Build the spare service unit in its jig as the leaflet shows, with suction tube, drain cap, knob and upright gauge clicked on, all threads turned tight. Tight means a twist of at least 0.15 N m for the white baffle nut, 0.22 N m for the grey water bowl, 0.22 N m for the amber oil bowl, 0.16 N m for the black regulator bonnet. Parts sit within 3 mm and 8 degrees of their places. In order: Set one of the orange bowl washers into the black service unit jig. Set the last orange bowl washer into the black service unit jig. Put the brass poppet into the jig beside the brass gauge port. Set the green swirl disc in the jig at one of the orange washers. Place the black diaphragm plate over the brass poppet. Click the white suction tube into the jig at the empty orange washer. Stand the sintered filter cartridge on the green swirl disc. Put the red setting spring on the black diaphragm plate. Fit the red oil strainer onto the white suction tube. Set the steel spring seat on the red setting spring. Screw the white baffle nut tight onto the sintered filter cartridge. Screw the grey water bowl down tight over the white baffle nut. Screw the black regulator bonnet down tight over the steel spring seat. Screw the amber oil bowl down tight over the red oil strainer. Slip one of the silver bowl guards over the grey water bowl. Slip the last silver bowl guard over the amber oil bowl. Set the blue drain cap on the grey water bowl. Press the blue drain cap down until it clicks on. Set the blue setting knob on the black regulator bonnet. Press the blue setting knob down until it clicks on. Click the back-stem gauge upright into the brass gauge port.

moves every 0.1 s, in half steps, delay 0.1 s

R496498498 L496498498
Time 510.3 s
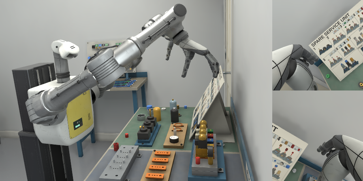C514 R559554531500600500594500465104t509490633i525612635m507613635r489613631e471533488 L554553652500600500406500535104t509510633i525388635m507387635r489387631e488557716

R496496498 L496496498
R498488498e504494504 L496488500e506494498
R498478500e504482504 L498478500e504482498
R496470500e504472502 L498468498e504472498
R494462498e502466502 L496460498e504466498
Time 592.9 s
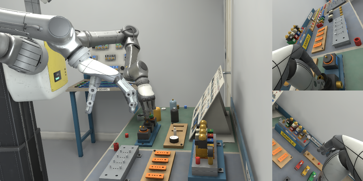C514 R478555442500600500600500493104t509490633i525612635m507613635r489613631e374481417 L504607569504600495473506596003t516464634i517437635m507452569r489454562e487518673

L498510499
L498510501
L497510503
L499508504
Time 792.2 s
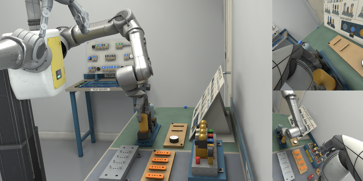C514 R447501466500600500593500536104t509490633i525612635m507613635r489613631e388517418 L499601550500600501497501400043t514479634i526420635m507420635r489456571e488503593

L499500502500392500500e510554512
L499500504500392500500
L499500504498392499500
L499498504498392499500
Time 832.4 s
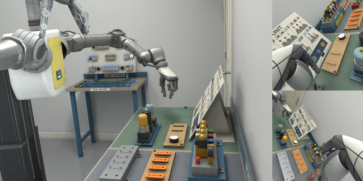C514 R447501466500600500593500536104t509490633i525612635m507613635r489613631e388517418 L537596614495600496439500579013t515472633i517433634m506453578r489456570e466521699

L550520594501498496500t500493499i500504499m500500499r500500498e493494506
L550520592503496497500t500500501i500498500m500500501r500500501
L548522591503496497500r500500501
L547528591503496497500t499503501i499495501
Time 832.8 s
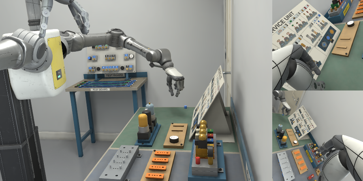C514 R447501466500600500593500536104t509490633i525612635m507613635r489613631e388517418 L548600634496600497437500577010t515469634i517432635m507453579r489457571e464522700

L547532589
L546540586503498497500
L544548581504496495500
L535554565
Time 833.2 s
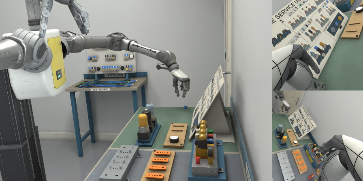C514 R447501466500600500593500536104t509490633i525612635m507613635r489613631e388517418 L558608652498600498435500576014t515470634i516428635m507453580r489456571e466530698

L524558548503498497500
L513552528503498497500e513534477
L506538513e509522482
L500518504
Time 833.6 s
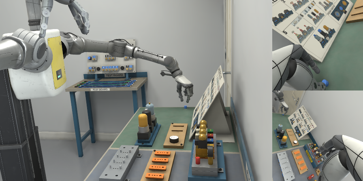C514 R447501466500600500593500536104t509490633i525612635m507613635r489613631e388517418 L563621662500600500434500575014t515470634i516428635m507453580r489456571e468538694

hold
hold
hold
hold
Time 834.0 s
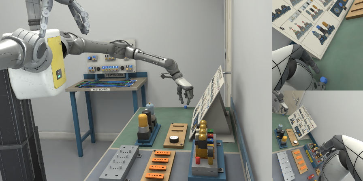C514 R447501466500600500593500536104t509490633i525612635m507613635r489613631e388517418 L563621662500600500434500575014t515470634i516428635m507453580r489456571e468538693

L500510500
L500522500
L500524500
L499518502
L496510500
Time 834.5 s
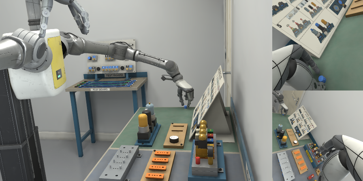C514 R447501466500600500593500536104t509490633i525612635m507613635r489613631e388517418 L564626662500600500434500575014t515470634i516428635m507453580r489456571e469541691

hold
L497498501
hold
Lt501497500i500501500
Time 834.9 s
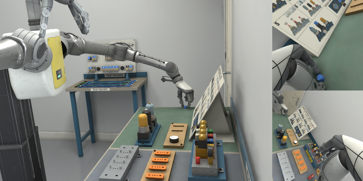C514 R447501466500600500593500536104t509490633i525612635m507613635r489613631e388517418 L564627662500600500434500575014t515470634i516428635m507453580r489456571e469542691

Lt501494500i500505500
Lt501494500
Lt501495500i500505500
Lt501495500i501505500
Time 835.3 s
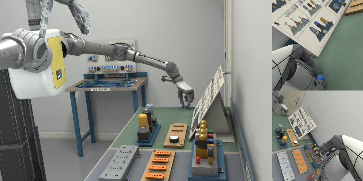C514 R447501466500600500593500536104t509490633i525612635m507613635r489613631e388517418 L564627662500600500434500575005t516464634i517433635m507453580r489456571e469542691

Lt501495500i501505500
Lt500496499i500504499
Lt501490496i501510496m500500497r500500497
Lt502484494i503516494
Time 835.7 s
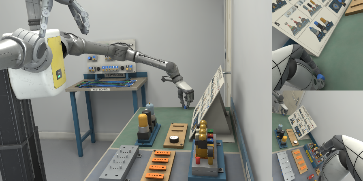C514 R447501466500600500593500536104t509490633i525612635m507613635r489613631e388517418 L564627662500600500434500575003t516463635i517435636m507453580r489456571e469542691

Lt502483494i503516494m500500496r500500497
L498494499t502483494i503516494m500500497r500500497
L496474499t501483494m500500497r500500497
L493452495500502500500t501484494m500500497r500500497
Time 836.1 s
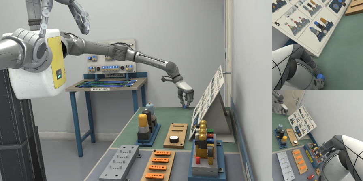C514 R447501466500600500593500536104t509490633i525612635m507613635r489613631e388517418 L564625661500600500434500575002t517462634i518435635m507453575r489456566e469541692

L482430480500506500500t502484494m500500497r500499497e489452524
L469416463500508500500t502484495m500500497r500499497e487440529
L456418442500510500500t502484495m500500497r500499497e482440530
L444432429500512500500t502484495m500500497r500499497e482450525
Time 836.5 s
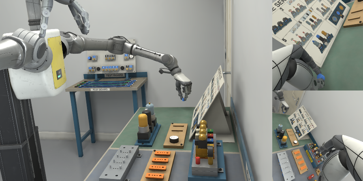C514 R447501466500600500593500536104t509490633i525612635m507613635r489613631e388517418 L558609654501600501438500578002t516462634i518436635m507452572r489455563e465529699

L437446420497512501500t502483494m500500497e484460520
L434454415497512501500t502483494m500499497r500499499e489464513
L433464412499512502500t502483494
L434468410499512502500
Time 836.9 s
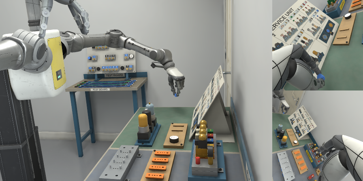C514 R447501466500600500593500536104t509490633i525612635m507613635r489613631e388517418 L545599636501600501445500583002t517462634i518436635m507451568r489454561e462520702

L430476409497512501500
L430476409498512499500
L429478411500512500500
L429480411499512502500
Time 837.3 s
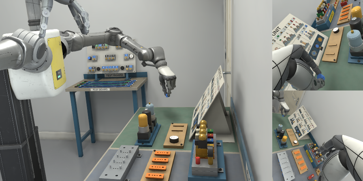C514 R447501466500600500593500536104t509490633i525612635m507613635r489613631e388517418 L529594615501600501453499588002t517462634i518436635m507451568r489454561e463519702

L430480409497512501500e522500481
L431480411497512501500e526504476
L434482415499512502500
L438486421500510500500
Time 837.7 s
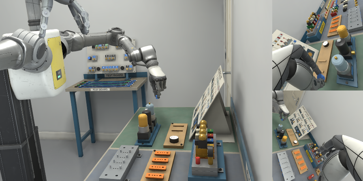C514 R447501466500600500593500536104t509490633i525612635m507613635r489613631e388517418 L516590598500600501460499592002t517462634i518436635m507451568r489454561e467520697

L451494438498508499500
L465500459
L480502479
hold
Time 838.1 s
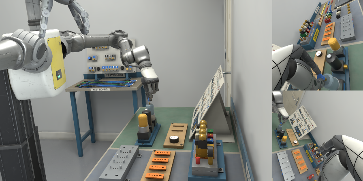C514 R447501466500600500593500536104t509490633i525612635m507613635r489613631e388517418 L509590588500600500463500593002t517462634i518436635m507451568r489454561e471524693

hold
hold
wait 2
L499500504499500497500
L498502506500500494500
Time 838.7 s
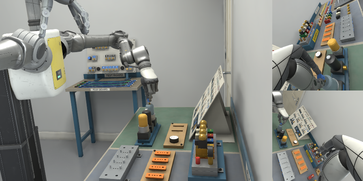C514 R447501466500600500593500536104t509490633i525612635m507613635r489613631e388517418 L509590587500600500463500593002t517462634i518436635m507451568r489454561e471524693

L498504506
L499504504
L497506501
L497508501
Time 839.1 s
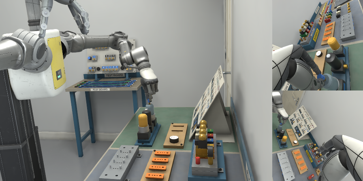C514 R447501466500600500593500536104t509490633i525612635m507613635r489613631e388517418 L509591588503600500463501593002t517462634i518436635m507451568r489454561e470526694

L497510501
L497508501
L497504503
hold
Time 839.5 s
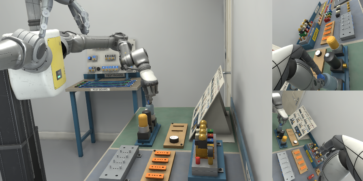C514 R447501466500600500593500536104t509490633i525612635m507613635r489613631e388517418 L509593588503600500463501593002t516462634i518436635m507451568r489454561e470527694

L499500502
hold
Lt503488496i501512496
Lt501496499i500504499
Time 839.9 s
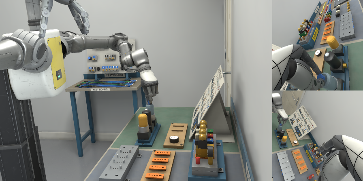C514 R447501466500600500593500536104t509490633i525612635m507613635r489613631e388517418 L509593588503600500463501593002t516462634i518436635m507451568r489454561e470527694

Lt500501500i500499500
hold
Li500499500
Lt500501500
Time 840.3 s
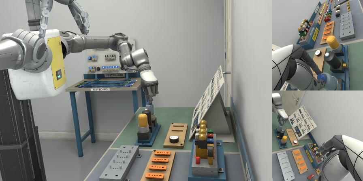C514 R447501466500600500593500536104t509490633i525612635m507613635r489613631e388517418 L509593588503600500463501593005t516464634i518434635m507451568r489454561e470527694

Lt500502500i500498500
Lt500502500
Lt500502500m500500501
Lt500502500m500500502r500502505
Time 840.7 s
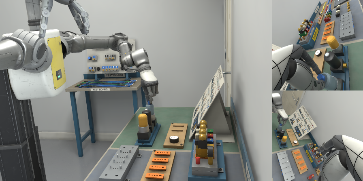C514 R447501466500600500593500536104t509490633i525612635m507613635r489613631e388517418 L509593588503600500463501593008t516466634i518432635m507451568r489454561e470527694

L497496503i499499500m500501507r500503507
L497486503m500501505r500502507
L497476501m500501507r500500505
L497480501m500500506r500500504
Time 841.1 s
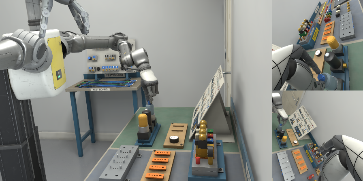C514 R447501466500600500593500536104t509490633i525612635m507613635r489613631e388517418 L509592588503600500463501593010t516467634i517431636m507453574r489457568e470525694

Lm500500506
Lm500500502
Lm500500501
Lt500499500i500502500
Lt501496500i500505500
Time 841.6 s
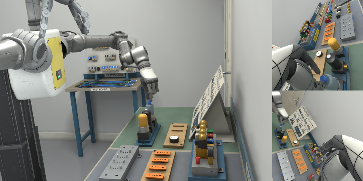C514 R447501466500600500593500536104t509490633i525612635m507613635r489613631e388517418 L509590588503600500463501593009t516467634i517431636m507453580r489457571e470525694

Li500505500
Lt500496500i500506500
Lt501496500i501506500
Li501506500
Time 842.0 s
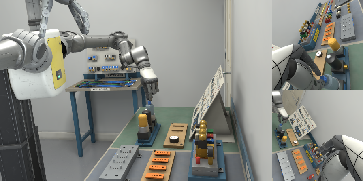C514 R447501466500600500593500536104t509490633i525612635m507613635r489613631e388517418 L509590588503600500463501593001t516462634i517438636m507453580r489457571e470525694

Lt501496500i501506500
Li500505499
L497500501t500497500i500504499
L497506501t500496500
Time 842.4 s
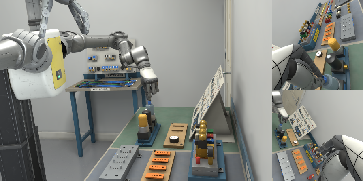C514 R447501466500600500593500536104t509490633i525612635m507613635r489613631e388517418 L509590588503600500463501593000t517459634i518444635m507453580r489457571e470525694

L497514501i500501500
L499522504t500498500i500501500
L499528504t501492497i502509497m500500499r500500499
L499536504t501490496i502510496m500500498r500499498
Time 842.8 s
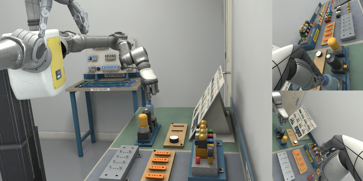C514 R446501466500600500593500536104t509490633i525612635m507613635r489613631e388517418 L509591588504600500463502593000t517457634i518445636m507453580r489457571e470526694

L499542504t501489497i502512496m500500497r500499497
L498544506t501488496i502512495
Lt501486496i502513495m500500498
Lt501486495i502514494r500500499
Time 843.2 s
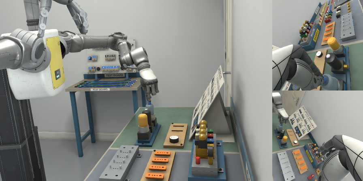C514 R446501466500600500593500536104t509490633i525612635m507613635r489613631e388517418 L509591588504600500464502593000t517457634i518445635m507453576r489456568e471527693

Lt502484495i503515494
L498542506t502484495i503516494m500500499r500500499
L498530506t501490497i502509497m500500501r500500501
L496518505t499503499i498496499m500500503r500501503
L497508503t498511500i496486500m500500504r500501504
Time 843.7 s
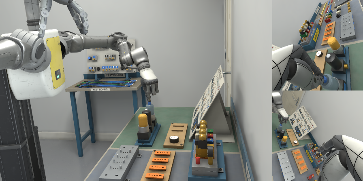C514 R446501466500600500593500536104t509490633i525612635m507613635r489613631e388517418 L509591588504600500463501593000t517456634i520445636m507453576r489456568e471526693

L497500503t498512501i497485500
L496498505t498513502i497483500
Lt498510501i498493500
L497502503t500502500i500499500
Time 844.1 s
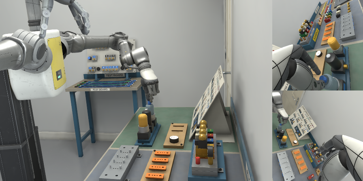C514 R447501466500600500593500536104t509490633i525612635m507613635r489613631e388517418 L509592588503600500463501593012t515469634i516429635m507453580r489457571e470526694

L497506501t500498500i500502501
L497508501
L497508501
L499508502
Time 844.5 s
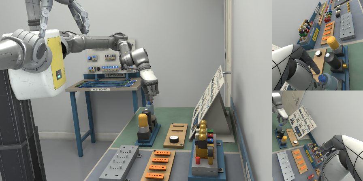C514 R447501466500600500593500536104t509490633i525612635m507613635r489613631e388517418 L509593588503600500463501593011t515469634i516430636m507453580r489457571e470527694

L499506504
hold
hold
hold
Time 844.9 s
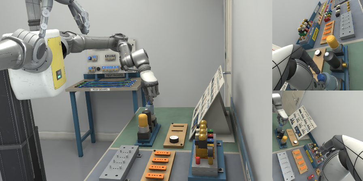C514 R447501466500600500593500536104t509490633i525612635m507613635r489613631e388517418 L509594588503600500463501593011t515468634i516430636m507453580r489457571e470528694

L497500501t501496500i501505500
Lt501495500i501506500
Lt501495500i501507500
Lt501495500
Lt501495499i501507498
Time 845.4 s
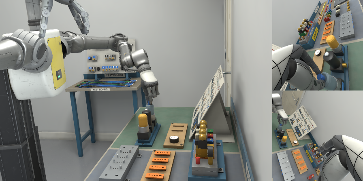C514 R447501466500600500593500536104t509490633i525612635m507613635r489613631e388517418 L509594588503600500463501593004t516464635i517435636m507453580r489457571e470528694

Lt502485494i503517493m500500498r500499497
Lt503475490i505526488m500500496r500500497
Lt503473489i505528487r500500497
L497496503t503473489m500500497r500500497
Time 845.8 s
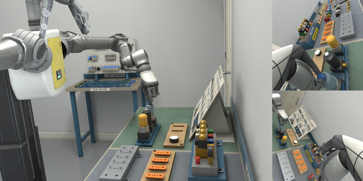C514 R447501466500600500593500536104t509490633i525612635m507613635r489613631e388517418 L509594588503600500463501593002t516463634i517437635m507453576r489457568e470528694

L497492503t503473489m500500497r500500497
Lt502473489m500500497r500500497
L496492500t502473489i505528487m500500497r500499497
Lt502473489m500500497r500499497
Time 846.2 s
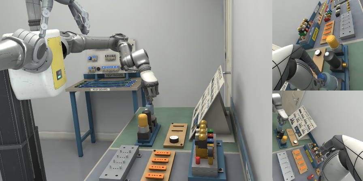C514 R447501466500600500593500536104t509490633i525612635m507613635r489613631e388517418 L509594588503600500463501593002t516462634i517437635m507452573r489456564e470528694

Lt503473489m500500497r500499497
L495492502t502473489m500500497
L496494500t501486496i501515495m500500499
L497496501500498500500t500501500i500501500m500500502r500500502
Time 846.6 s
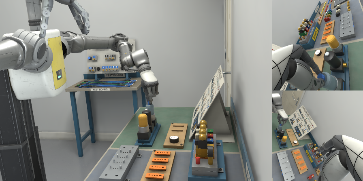C514 R447501466500600500593500536104t509490633i525612635m507613635r489613631e388517418 L509594588503600500463501593002t516462634i518437636m507452570r489455561e470528694

L497498501i500499500m500500502
L499498502500498500500
L499498502500498500500t500500499i500500499
L499498502500496500500t500501500
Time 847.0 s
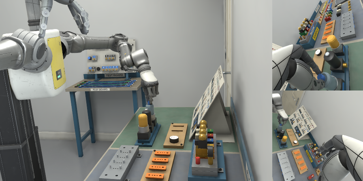C514 R447501466500600500593500536104t509490633i525612635m507613635r489613631e388517418 L509594588503600500461501592005t516465634i518435636m507452571r489455564e470528694

Lt500504500i500496500m500500501
L497498501500498500500t499508500i499491500m500501503r500501504
L497488501500498500500t499510500i499489500m500502504r500501505e503488499
L497472503t498510500i499489500m500501504r500501506e501474503
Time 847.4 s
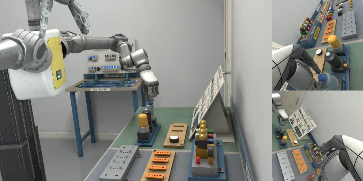C514 R447501466500600500593500536104t509490633i525612635m507613635r489613631e388517418 L510593588503600500460501591016t515472634i517427636m507454574r489456567e470528694

L498462516t499507500m499499505
L498464538m499499504
L498476566r500500501
L498496594
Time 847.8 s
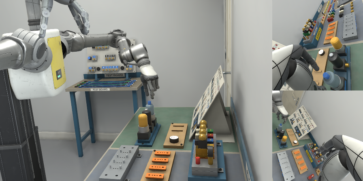C514 R447501466500600500593500536104t509490633i525612635m507613635r489613631e388517418 L510586595503600501459501591026t514479634i517419636m506453579r489456571e466520699

L496514610499502502500m500500501
L497524613
L500528611
L501530610502502501500
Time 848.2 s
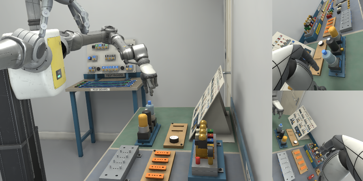C514 R447501466500600500593500536104t509490633i525612635m507613635r489613631e388517418 L510591618502600500460501592026t514479634i517419636m506453580r489456571e451515710

L498530611501502503500e449472527
L499530609e452476524
L499532609500502500500e461488517
L499536609502504501500
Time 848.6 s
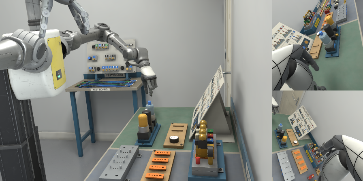C514 R447501466500600500593500536104t509490633i525612635m507613635r489613631e388517418 L510598642502600499462501592027t514479634i517419636m506453580r489456571e440510716

L500542605
L500548601501502503500
L498558589
L498564572
